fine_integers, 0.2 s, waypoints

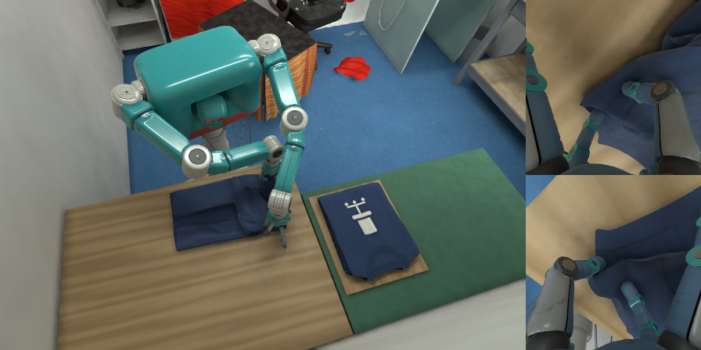R 357 118 14, 2 -2 -100, -7 -100 2, 30, tips 0 -21 123, 96 0 108, 0 22 122, -96 0 109. L 559 31 15, 1 -1 -100, -23 -97 0, 31, tips 0 22 122, 97 0 108, 0 -22 123, -94 0 110. Base. Camera 899 -226 1132, -44 25 -86, 49 87 0
35749,11754,1431,31210,-1062,313,2992,0,-2095,12328,9597,0,10843,0,2238,12246,-9612,0,10856,55859,3056,1455,31151,-3671,218,3078,0,2202,12248,9652,0,10831,0,-2216,12342,-9439,0,11022,0,0,0

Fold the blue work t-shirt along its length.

35677,11222,1122,31303,-1068,183,1642,0,-1237,12346,9604,0,10834,0,1605,12370,-9647,0,10801,55760,2666,1132,31209,-3665,199,1724,0,1567,12290,9619,0,10899,0,-1408,12271,-9660,0,10808,-9,-7,12
